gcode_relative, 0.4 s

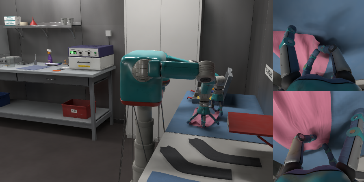R 381 -29 11, 0 0 -100, 5 -100 0, 26, tips 0 -15 121, 95 0 110, 0 25 121, -94 0 110. L 488 164 45, 0 0 -100, 96 29 0, 0, tips 0 7 121, 75 0 122, 0 -5 120, -76 0 121. Base. Camera 232 -1601 628, -17 95 -25, 98 17 -1

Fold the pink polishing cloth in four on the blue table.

T1 G91 G1 X0.0 Y0.0 Z0.0 A0.0 B0.0 C0.0 S0.4
T1 M100 (thumb) 0.0 3.4 -0.2
T1 M100 (index) -6.1 0.0 4.3
T1 M100 (middle) 0.0 -3.2 -0.9
T1 M100 (ring) 5.4 0.0 4.0
